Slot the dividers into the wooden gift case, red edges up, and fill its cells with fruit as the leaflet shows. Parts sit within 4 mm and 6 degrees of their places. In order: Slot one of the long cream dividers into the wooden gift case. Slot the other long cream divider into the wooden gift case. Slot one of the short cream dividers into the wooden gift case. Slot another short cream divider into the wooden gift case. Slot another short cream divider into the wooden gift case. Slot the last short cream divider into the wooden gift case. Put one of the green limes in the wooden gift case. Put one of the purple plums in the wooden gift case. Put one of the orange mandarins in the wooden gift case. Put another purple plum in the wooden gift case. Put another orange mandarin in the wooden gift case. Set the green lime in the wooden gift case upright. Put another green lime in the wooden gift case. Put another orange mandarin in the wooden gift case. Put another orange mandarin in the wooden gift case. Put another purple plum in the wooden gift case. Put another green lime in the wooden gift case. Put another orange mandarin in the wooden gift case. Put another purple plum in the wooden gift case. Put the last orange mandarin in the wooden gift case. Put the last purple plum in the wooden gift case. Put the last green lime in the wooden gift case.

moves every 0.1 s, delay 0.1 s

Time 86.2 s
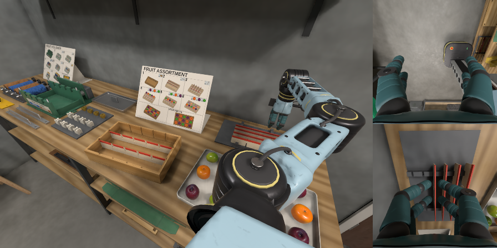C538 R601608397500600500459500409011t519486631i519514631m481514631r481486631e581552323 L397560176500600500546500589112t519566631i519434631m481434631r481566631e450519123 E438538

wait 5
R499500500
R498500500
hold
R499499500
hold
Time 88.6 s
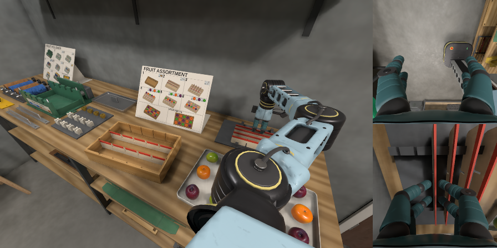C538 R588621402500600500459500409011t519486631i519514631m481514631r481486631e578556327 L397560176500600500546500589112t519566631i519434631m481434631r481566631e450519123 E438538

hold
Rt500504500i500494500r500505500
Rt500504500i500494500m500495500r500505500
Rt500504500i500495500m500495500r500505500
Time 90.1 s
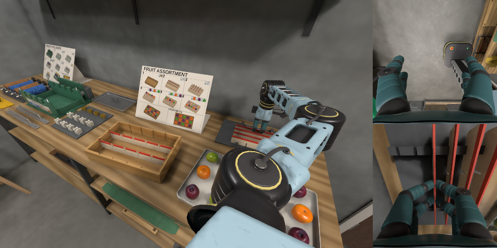C538 R588620402500600500459500409000t519493630i519506631m481506631r481493631e578555327 L397560176500600500546500589112t519566631i519434631m481434631r481566631e450519123 E438538

R500463499e502493498
R498454499500499500500
R492451497500497500500
R482454494500493500500
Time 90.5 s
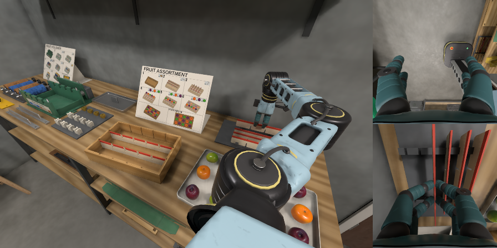C538 R587609402500600500460500409000t519493630i519506631m481506631r481494631e579553326 L397561176500600500546500589112t519566631i519434631m481434631r481566631e450519123 E438538

R468466490500487500500
R454479487500481500500
R445491484500477500500
R440496483499474500500e505501491
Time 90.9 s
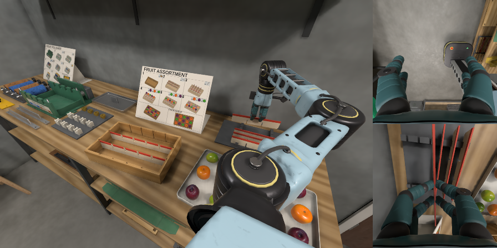C538 R576600399500600501475501403000t519493630i519506631m481506631r481494631e581550323 L397561176500600500546500589112t519566631i519434631m481434631r481566631e450519123 E438538

R438499482499473500500e503503495
R437500482499473501500e500503500
R436500482499473501500e498504504
R436500481499474501500
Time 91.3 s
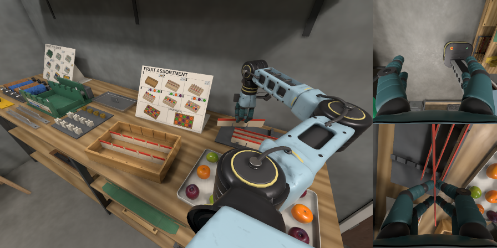C538 R557599394501600500503500400000t519493630i519506631m481506631r481494631e582550322 L397560176500600500546500589112t519566631i519434631m481434631r481566631e450519123 E438538

R436500481499474501500
R436500481500474501500
R437500482500473501500
R437500482500473501500
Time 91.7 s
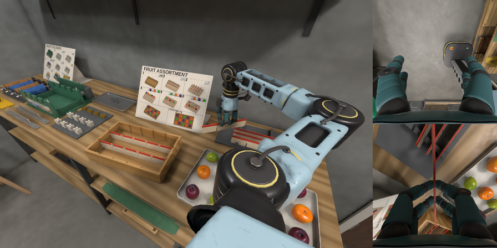C538 R538600389501600501530500405000t519493630i519506631m481506631r481494631e580550325 L397561176500600500546500589112t519566631i519434631m481434631r481566631e450519123 E438538

R437500482499473501500e484502521
R436501482499473501500e481504524
R437500482499474501500
R437500482500474501500
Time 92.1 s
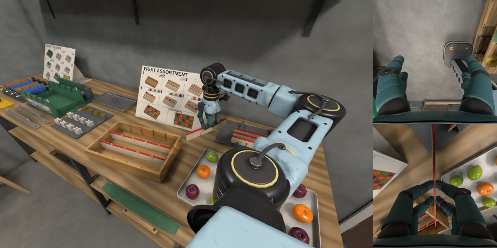C538 R518600383500600500556500417000t519493630i519506631m481506631r481494631e574551332 L397561176500600500546500589112t519566631i519434631m481434631r481566631e451519123 E438538

R438500482500474501500
R438500482500474500500
R438500481500474500500
R438500482500474501500
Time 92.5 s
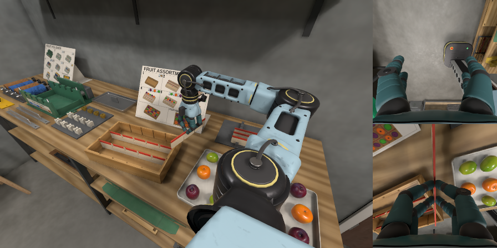C538 R499600378501600500577499436000t519493630i519506631m481506631r481494631e565551341 L397561176500600500546500589112t519566631i519434631m481434631r481566631e451519123 E438538

R438501482500474501500t500518489m500469478r500531479
R439502482500474501500
R443505483500478501500
R449509485500483501500
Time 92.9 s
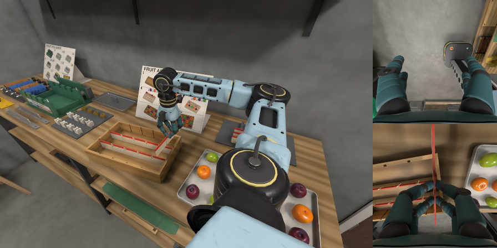C538 R480601373501600500591499459000t519493630i519506631m481506631r481494631e552551348 L397561176500600500546500589112t519566631i519434631m481434631r481566631e451519123 E438538

R458512487
R468513490
R480510493
hold
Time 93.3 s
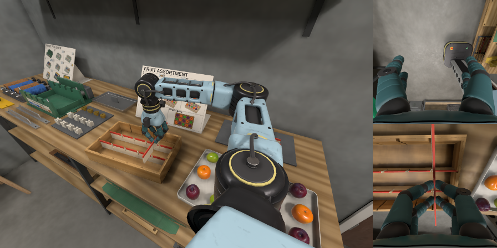C538 R468605369501600500594500467000t519493630i519506631m481506631r481494631e543552351 L397561176500600500546500589112t519566631i519434631m481434631r481566631e451519123 E438538

R496502498
hold
hold
hold
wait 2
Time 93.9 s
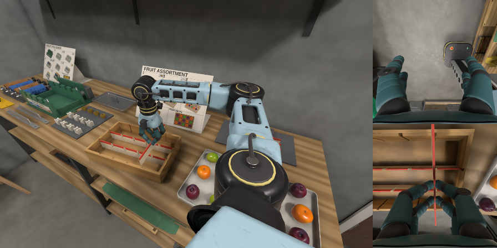C538 R467605369500600500594500467000t519493630i519506631m481506631r481494631e542552352 L397561176500600500546500589112t519566631i519434631m481434631r481566631e451519123 E438538

hold
hold
R501499499
R502499499
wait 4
R501505499499500497500
R501509500498501495500
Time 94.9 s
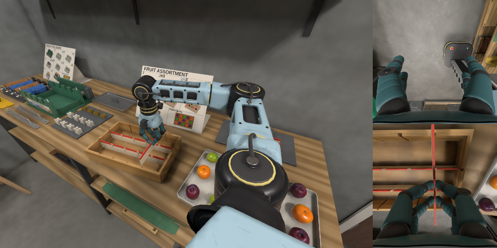C538 R467605369500600500594500467000t519493630i519506631m481506631r481494631e542552352 L397561176500600500546500589112t519566631i519434631m481434631r481566631e451519123 E438538

R501513500498501495500
R500514500
R500514500
R501515499
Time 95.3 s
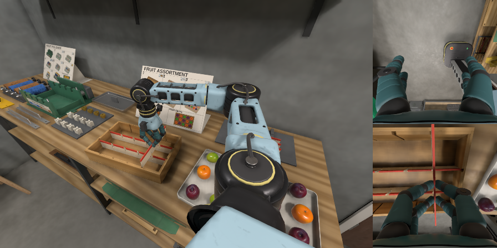C538 R468609369505600498594495466000t519493630i519506631m481506631r481494631e539553352 L397561176500600500546500589112t519566631i519434631m481434631r481566631e451519123 E438538

R501518499
R501521499500500500500
R501522500
R501522499t500518490i500469478m500469477
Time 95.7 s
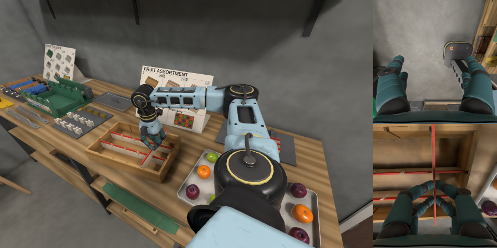C538 R467615369505600498594495466000t519493629i519506631m481506630r481493631e539554352 L397561176500600500546500589112t519566631i519434631m481434631r481566631e451519123 E438538

R501518499
R501515499
hold
hold
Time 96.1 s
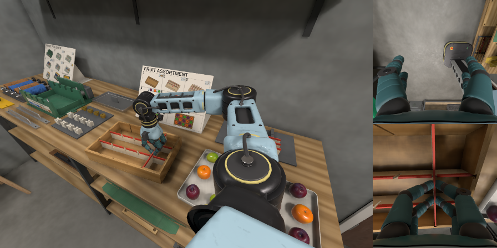C538 R467621369505600498594495466000t519493630i519506631m481506630r481493631e539555352 L397561176500600500546500589112t519566631i519434631m481434631r481566631e451519123 E438538

hold
hold
R501502500
R501503500
hold
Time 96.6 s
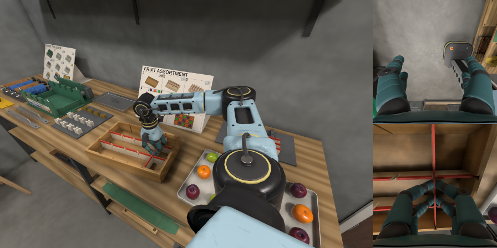C538 R467622369505600498594495466000t519493630i519506631m481506630r481493631e538555353 L397561176500600500546500589112t519566631i519434631m481434631r481566631e451519123 E438538

hold
hold
R501500500
hold
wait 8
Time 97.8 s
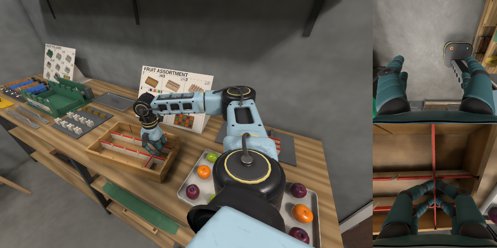C538 R467621369505600498594495466000t518492630i519506631m481507630r481493631e538555353 L397561176500600500546500589112t519566631i519434631m481434631r481566631e451519123 E438538

Rm500470477
Rt500517490i500470478m500471477r500530479
Rt500514493i500475484m500475483r500525484
Rt500505498i500490495m500490495r500510495
Rt500498500i500502500m500502500r500498500
Rt500496500i500504500m500504500r500496500
Rt500495500i500505500m500505500r500495500
Rt500497500m500503500
Rt500499500i500504500m500503500r500497500
Rt500500501i500503500m500502501
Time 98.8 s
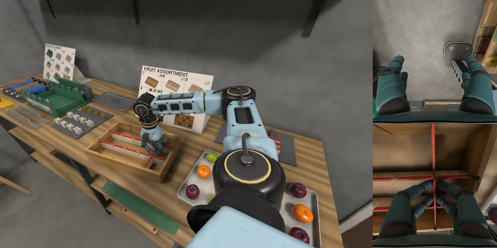C538 R467622369505600498594495466008t519488630i519511631m481511630r481488631e538555352 L397561176500600500546500589112t519566631i519434631m481434631r481566631e451519123 E438538

Rt500499501m500502501
Rr500499500
Ri500501500m500501500
Rt500499500
hold
R500498499
R500488499
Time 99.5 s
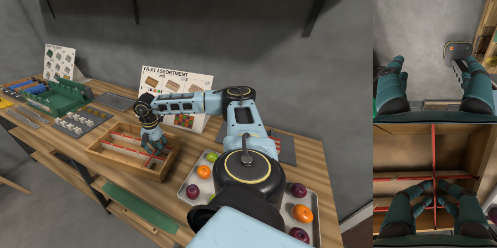C538 R467622369505600498594495466011t519486631i519514631m481514631r481486631e538555352 L397561176500600500546500589112t519566631i519434631m481434631r481566631e451519123 E438538

R499477500
R501465502
R504458505
R514461510499494500500
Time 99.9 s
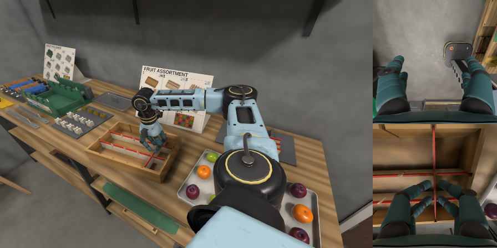C538 R467613370505600498594495466012t519486631i519514631m481514631r481486631e539554352 L397561176500600500546500589112t519566631i519434631m481434631r481566631e451519123 E438538

R524468518499488500500
R538479526499481500500
R547487532500477501500
R554493536500474501500
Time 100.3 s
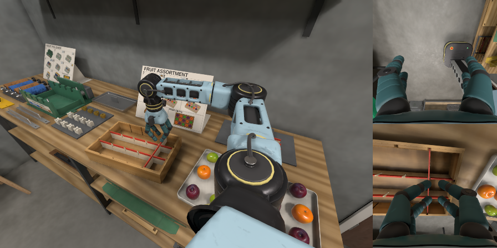C538 R477605377504600498598495482012t519486631i519514631m481514631r481486631e546552351 L397561176500600500546500589112t519566631i519434631m481434631r481566631e451519123 E438538

R557496537500474501500
R558497537500474501500
R559497535500473501500
R560497532500473501500
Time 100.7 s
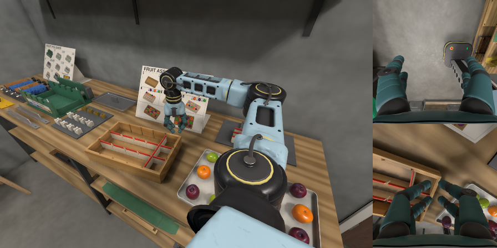C538 R494604388503600499599497510012t519486631i519514631m481514631r481486631e555550346 L397561176500600500546500589112t519566631i519434631m481434631r481566631e451519123 E438538

R561497529500473501500
R562497524500473501500e525499485
R563496520500473500500
R564496516500473500500
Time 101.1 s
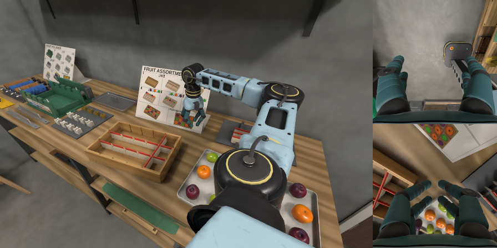C538 R512603397502600499593498538012t519486631i519514631m481514631r481486631e563550342 L397561176500600500546500589112t519566631i519434631m481434631r481566631e451519123 E438538

R566497512500473500500
R567497508500473501500
R568497504500473501500
R569497501500473501500e524501476
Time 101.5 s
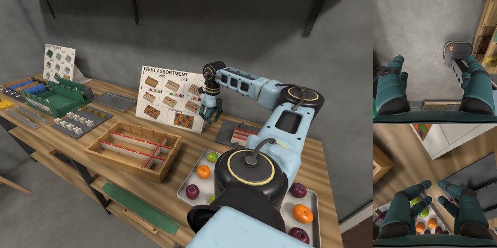C538 R532603401501600499578499563012t519486631i519514631m481514631r481486631e571548335 L397561176500600500546500589112t519566631i519434631m481434631r481566631e451519123 E438538

R569497499500473500500
R570497498501473500500
R569498497500474500500
R565503498500477501500
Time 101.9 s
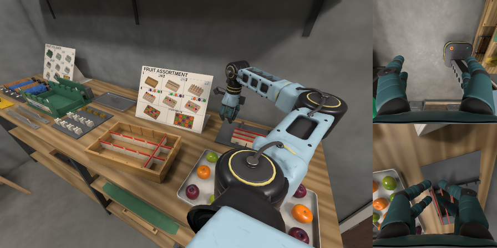C538 R554602401501600500557500582012t519486631i519514631m481514631r481486631e577549328 L397561176500600500546500589112t519566631i519434631m481434631r481566631e450519123 E438538

R558510500500480500500
R546517502500486500500
R534520503e502508497
R521517502e500507500
